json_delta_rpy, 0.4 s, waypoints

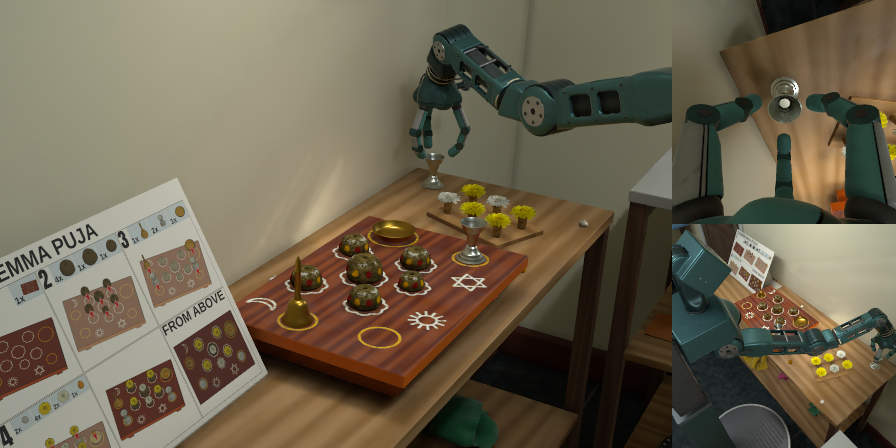R 659 -278 84, 0 0 -100, -70 71 0, 57, tips 0 -37 153, 32 18 152, -32 18 152. Base. Camera -166 1531 763, 46 -79 -40, -86 -51 3

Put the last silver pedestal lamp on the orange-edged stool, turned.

{"arm": {"position": {"x": -0.8, "y": -0.9, "z": -21.0}, "grip": 0.30, "thumb": {"thumb_x": 0.0, "thumb_y": 8.2, "thumb_z": -0.7}, "index": {"index_x": -6.2, "index_y": -3.2, "index_z": 0.0}, "middle": {"middle_x": 6.2, "middle_y": -3.3, "middle_z": 0.0}}}
